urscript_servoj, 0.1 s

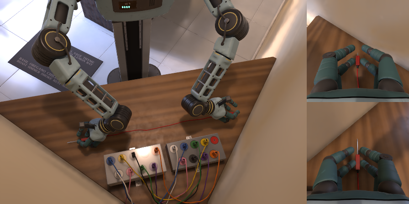R joints 94 19 -129 72 -101 93 56, 534 -301 33, -2 -72 -70, -100 3 0, 11, tips 19 -15 130, 19 12 129, -19 13 129, -19 -13 129. L joints 93 14 -135 69 -109 99 54, 546 321 52, 6 88 -47, 100 -7 0, 13, tips 19 16 130, 19 -14 130, -19 -14 129, -19 14 129. Torso joints 741. Base. Camera 819 -126 906, -40 13 -91, 22 98 5
servoj([1.6437, 0.3391, -2.2538, 1.2519, -1.7679, 1.6195, 0.9740]) # right
rq_move(230) # right
set_thumb([0.019, -0.015, 0.130]) # right
set_index([0.019, 0.012, 0.129]) # right
set_middle([-0.019, 0.013, 0.129]) # right
set_ring([-0.019, -0.013, 0.129]) # right
servoj([1.6191, 0.2395, -2.3598, 1.2044, -1.9109, 1.7268, 0.9506]) # left
rq_move(225) # left
set_thumb([0.019, 0.016, 0.130]) # left
set_index([0.019, -0.014, 0.130]) # left
set_middle([-0.019, -0.014, 0.129]) # left
set_ring([-0.019, 0.014, 0.129]) # left
set_torso([0.741])
set_base([0.000, 0.000, 0.0000])

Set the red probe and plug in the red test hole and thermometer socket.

servoj([1.6359, 0.3366, -2.2552, 1.2447, -1.7713, 1.6127, 0.9739]) # right
rq_move(207) # right
set_thumb([0.019, -0.018, 0.131]) # right
set_index([0.019, 0.019, 0.131]) # right
set_middle([-0.019, 0.019, 0.131]) # right
set_ring([-0.019, -0.018, 0.131]) # right
servoj([1.6086, 0.2437, -2.3600, 1.2147, -1.9312, 1.7192, 0.9636]) # left
rq_move(206) # left
set_thumb([0.019, 0.018, 0.131]) # left
set_index([0.019, -0.019, 0.131]) # left
set_middle([-0.019, -0.019, 0.131]) # left
set_ring([-0.019, 0.018, 0.131]) # left
set_torso([0.739])
set_base([0.000, 0.000, -0.0002])
